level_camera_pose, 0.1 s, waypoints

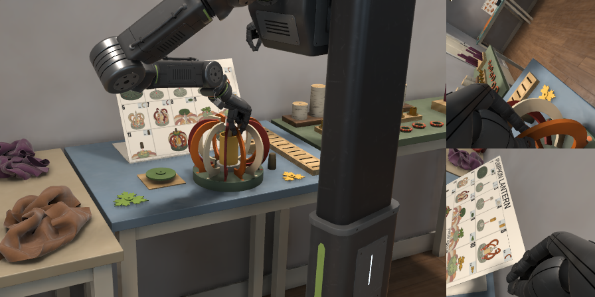R 113 361 1938, 0 100 0, -97 0 24, 0, tips 13 37 104, 20 44 105, 5 42 106, -8 35 51, -18 34 46. L 46 504 1496, -4 98 21, -91 5 -41, 0, tips 13 -31 105, 14 -47 106, 6 -37 62, -8 -34 55, -18 -33 50. Base. Camera 1472, 0 35 94, 100 -1 0
R528590734500600500403500524000t500500500i500500500m500500500r500500500l500500500 L512626624496598521409505459000t500500500i500500500m500500500r500500500l500500500 B500500500

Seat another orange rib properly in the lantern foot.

Rt500505498i499498499m500498498l500499501 L512626624495598520409504459000t501493497i502510497m500500495r500500497l501500497 B499500500
